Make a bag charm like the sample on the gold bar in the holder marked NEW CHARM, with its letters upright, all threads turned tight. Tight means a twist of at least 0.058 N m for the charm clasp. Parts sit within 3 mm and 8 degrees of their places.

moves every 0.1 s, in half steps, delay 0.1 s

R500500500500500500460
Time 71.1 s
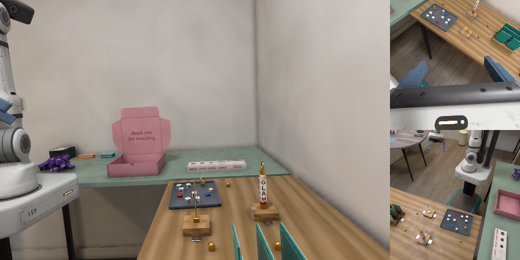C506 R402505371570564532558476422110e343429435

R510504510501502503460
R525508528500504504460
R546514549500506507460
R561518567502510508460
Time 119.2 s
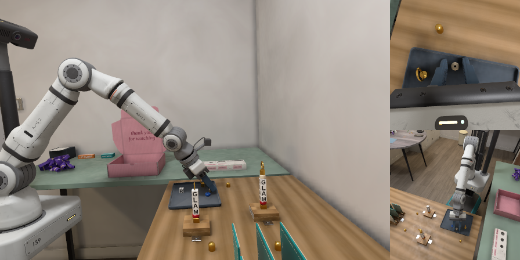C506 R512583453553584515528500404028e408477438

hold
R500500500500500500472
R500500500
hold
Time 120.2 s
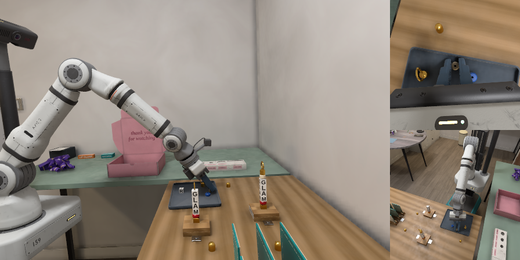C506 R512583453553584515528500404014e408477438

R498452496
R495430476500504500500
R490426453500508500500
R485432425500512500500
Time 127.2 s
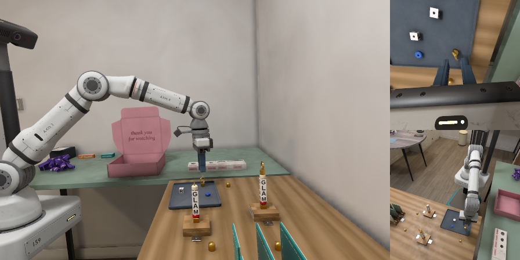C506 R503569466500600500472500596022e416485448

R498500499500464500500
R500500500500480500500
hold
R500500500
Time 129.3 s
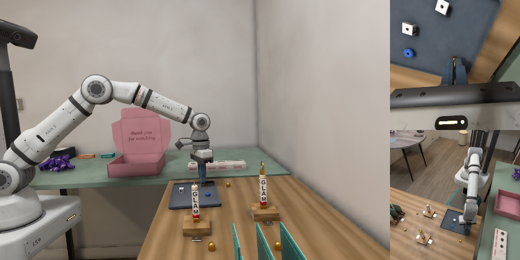C506 R503580466500600500460500591003e418488449

hold
hold
R500476500
R499450497500498500500
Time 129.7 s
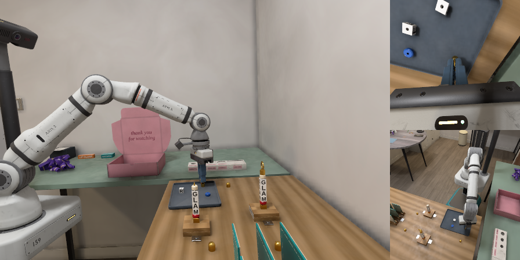C506 R503579466500600500460500591003e418488449

R498430480500488500500
R496428459500478500500
R495442440500468500500
R494458430500464500500
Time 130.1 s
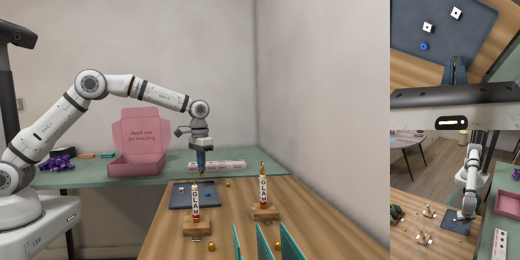C506 R502565459500600500447500585003e414483445

R494472425500462500500
R494474425500460500500
R494472425500460500500
R494470425499462502500
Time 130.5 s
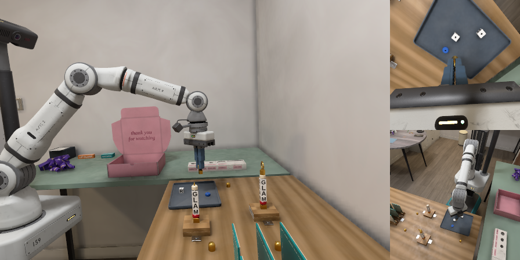C506 R501559444501600500426500567003e411479438

R494472425499462502500
R495472424500460500500
R495470421500460500500
R494468418500462500500
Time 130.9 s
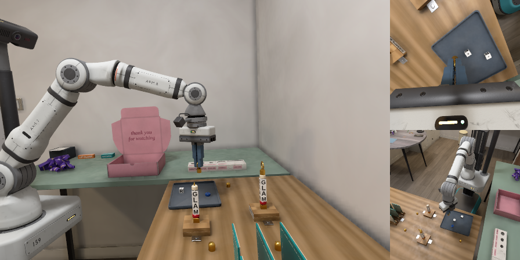C506 R500554428500600500410500544003e409477431

R494470418500462500500
R492468417500462500500
R493468415500460500500
R493468415500460500500
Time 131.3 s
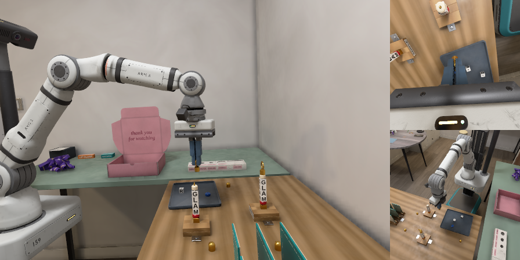C506 R498547411500600500402500518003e407476424

R495474416500462500500
R495482421500466500500
R495492433500472500500
R495500449498480499500
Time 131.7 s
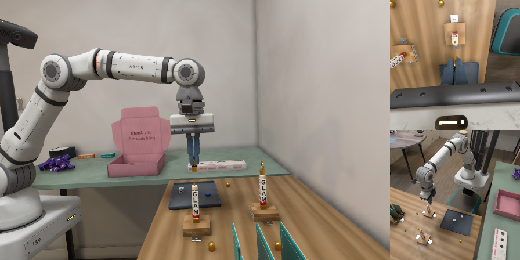C506 R497543395500600501400500494003e407478417

R498504471498490499500
hold
hold
hold
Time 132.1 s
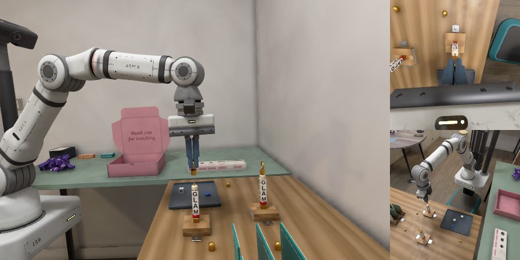C506 R497544391500600500401500490003e407478416

hold
hold
R499508502
R499518502
R499522502
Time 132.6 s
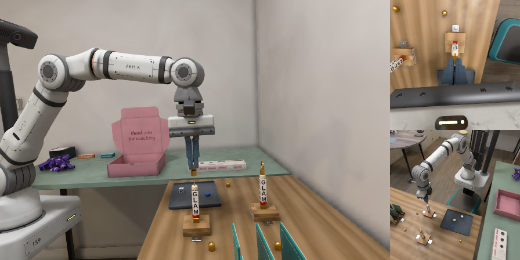C506 R497546392500600500401500490003e407478416

R500520500
R498516499
R498514499
R500512500
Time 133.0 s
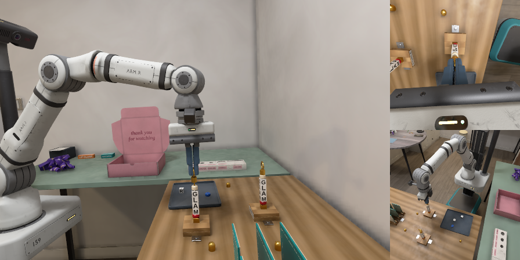C506 R497549392500600500401500490003e407478416

R500510500
hold
hold
R500502500499544502500
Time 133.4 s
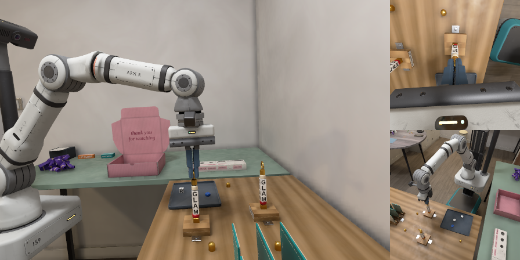C506 R497550392501600500401501490003e408478416

R500502500499590502500
R500502500500614500500
R500502500500616500500
R500502500500616500500
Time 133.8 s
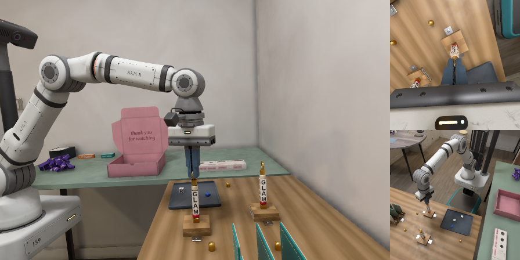C506 R497550392500600500417500556003e408479416

R500502500500616500500
R500502500500616500500
R500502500500616500500
R500502500498616499500
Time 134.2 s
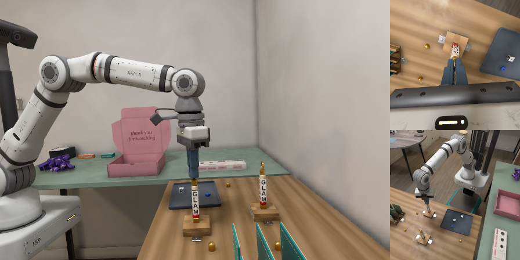C506 R497550392500600500483500599003e408479416

R500502500498616499500
R500502500500616500500
R501502498500616500500
R501502498498616499500
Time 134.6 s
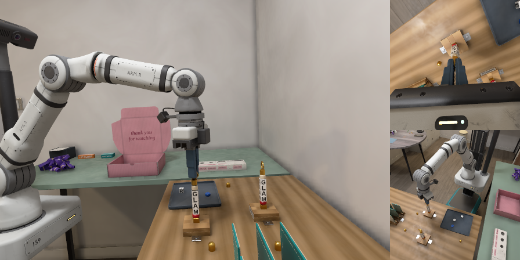C506 R497550392500600500560500580003e408479416

R500502500498616499500
R500502500498616499500
R501502498500616500500
R501502498500614500500
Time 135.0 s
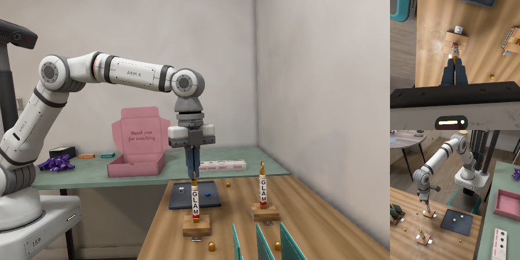C506 R497550392500600500599500511003e408478416

R498502499497614501500
R498502499497616501500
R498502499497616501500
R499502497499616502500
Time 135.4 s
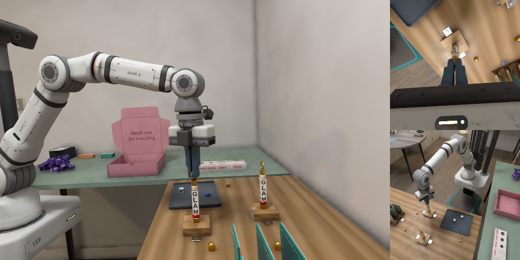C506 R497550392501600500577500436003e408478416

R498502499499616502500
R498502499499616502500
R498502499499608502527
R498502499499570502500
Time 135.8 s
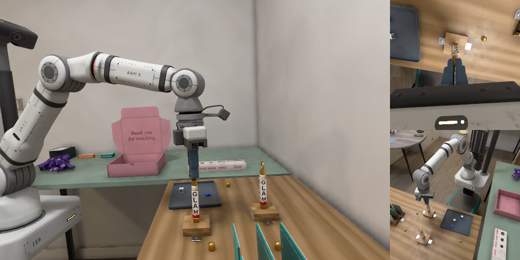C506 R497550392501600500507500400003e408478416

R498502499499528502500
hold
hold
R500500500500500500500
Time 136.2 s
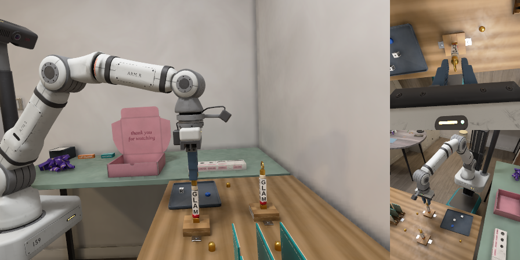C506 R497551392500600500495500400030e408479416

R500500500500492500500
R500500500500454500500
R499498502500410500500
R499498502500386500500
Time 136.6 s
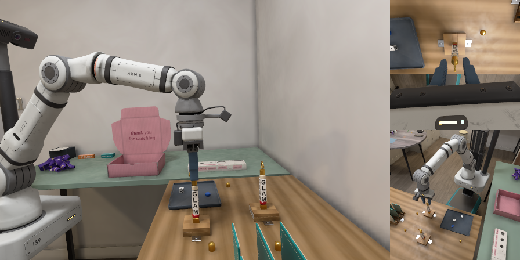C506 R497551392500600500525500403030e408479416

R500498500500382500500
R498500499502382501500
R498500499502382501500
R500500500500380500500
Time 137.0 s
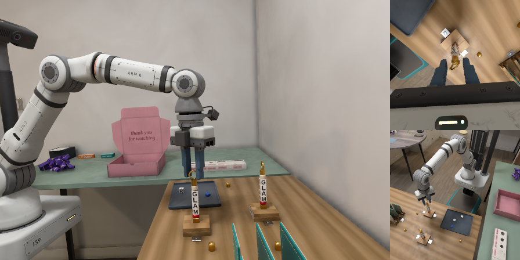C506 R496551392500600500589500454030e408479416

R500498500500380500500
R500498500500380500500
R500500500502382501500
R500500500502382501500
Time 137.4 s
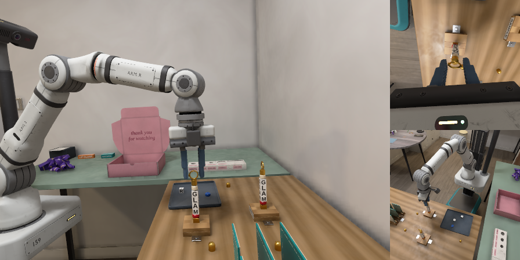C506 R497551392500600500594500535030e408478416

R500500500502382501500
R500498500500380500500
R500498500500380500500
R500500500500380500500
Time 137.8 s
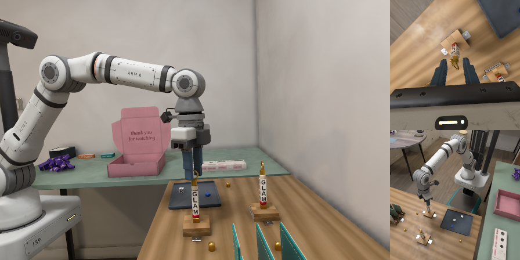C506 R497551392500600500536500593030e408479416

R498500499500382500500
R498500499500382500500
R499498502502382501500
R500500500502380501500
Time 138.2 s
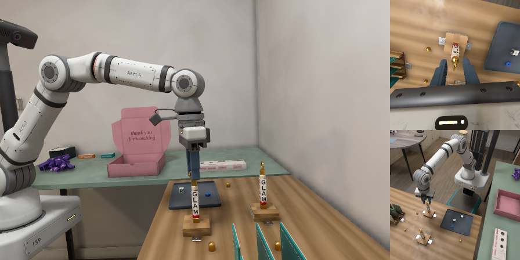C506 R497551392500600500456500590030e408478416

R500500500500380500500
R500498500500380500500
R499498502500382500500
R500500500500382500500
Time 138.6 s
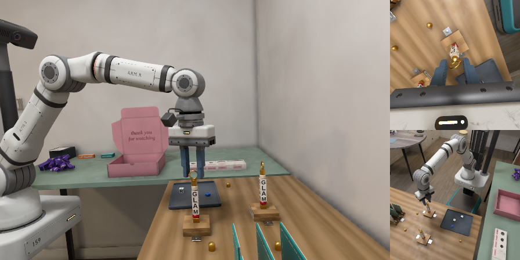C506 R497551392500600500404500527030e408479416

R500500500500382500500
R500498500502380501500
R500500500502380501500
R500500500500380500500
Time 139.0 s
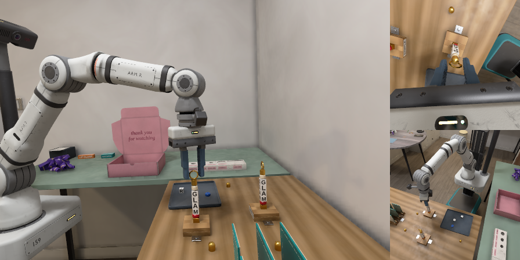C506 R497551392500600500416500446030e408479416

R500500500501388498500
R500498500500428500500
R498500499500472500500
hold
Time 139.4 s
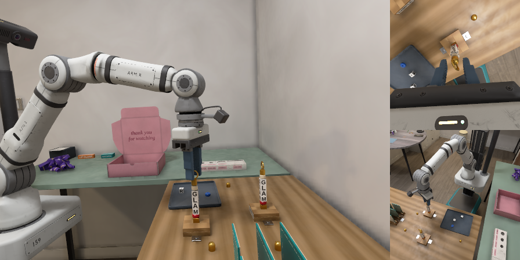C506 R497551392500600500455500411030e408479416

R500498500500500500470
hold
R500500500
hold
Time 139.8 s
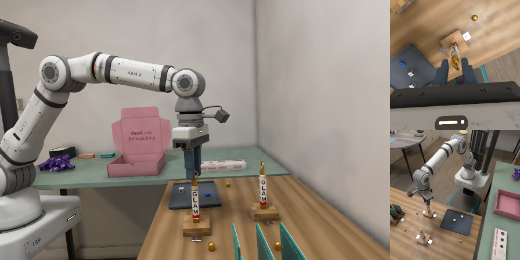C506 R497551392500600500455500411016e408479416

hold
hold
hold
hold
R500500500500546500500
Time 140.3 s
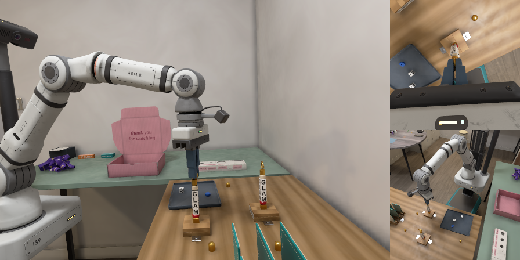C506 R497551392500600500455500411003e408479416

R500500500500594500500
R498500499500618500500
R498500499498618499500
R500500500498618499500
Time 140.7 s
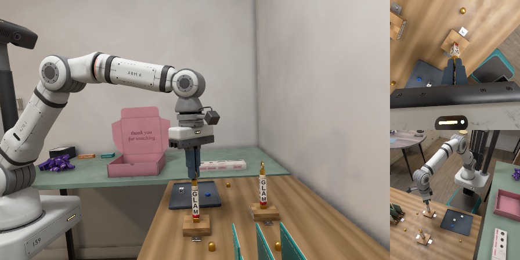C506 R497551392500600500411500454003e408478416

R500500500499618502500
R500500500499620502500
R498500499498620499500
R498500499498618499500
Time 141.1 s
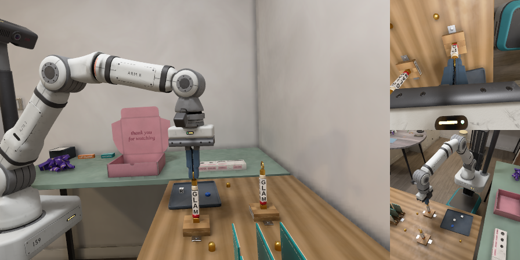C506 R497551392500600500406500535003e408478416

R498500499499618502500
R500500500499620502500
R500500500499620502500
R498500499499618502500
